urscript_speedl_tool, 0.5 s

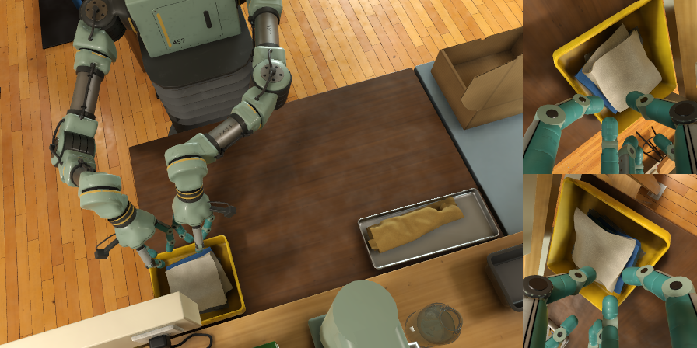R -318 1007 258, 29 90 -32, -18 38 91, 32, tips 0 -25 146, 20 12 146, -20 12 147. L -232 1008 294, -7 91 -42, 33 -37 -87, 25, tips 0 28 147, 14 -8 147, -14 -8 146. Base. Camera 1953, -7 91 42, 100 7 0

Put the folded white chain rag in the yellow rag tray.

speedl(in_tool([0.039, 0.007, -0.105, 0.12, 0.01, 0.00]), a=5) # right
rq_move(27) # right
set_thumb([0.000, -0.085, 0.001]) # right
set_index([0.070, 0.041, 0.001]) # right
set_middle([-0.073, 0.041, 0.000]) # right
speedl(in_tool([0.043, 0.011, -0.099, -0.13, 0.00, 0.00]), a=5) # left
rq_move(34) # left
set_thumb([0.000, 0.081, 0.001]) # left
set_index([0.074, -0.042, 0.001]) # left
set_middle([-0.073, -0.042, 0.001]) # left
set_base([0.000, 0.000, 0.000])
